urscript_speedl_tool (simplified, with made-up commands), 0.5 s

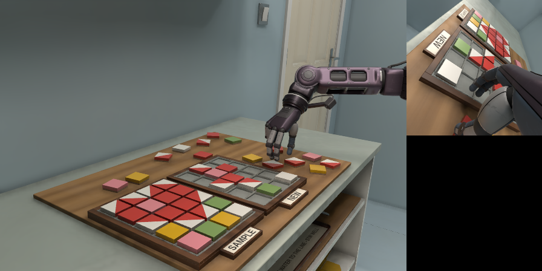R 210 297 910, -1 100 0, -73 0 -68, 50, tips 13 8 105, 20 71 105, 6 71 105, -8 34 55, -18 33 50. Base. Camera 360, 1 27 96, 100 -4 0

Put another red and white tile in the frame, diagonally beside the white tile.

speedl(in_tool([-0.024, -0.146, 0.029, 0.00, 0.00, 0.20]), a=5)
rq_move(95)
set_thumb([0.000, 0.000, 0.000])
set_index([0.000, 0.000, 0.000])
set_middle([0.000, 0.000, 0.000])
set_ring([0.000, 0.000, 0.000])
set_little([0.000, 0.000, 0.000])
set_base([0.000, 0.000, 0.000])
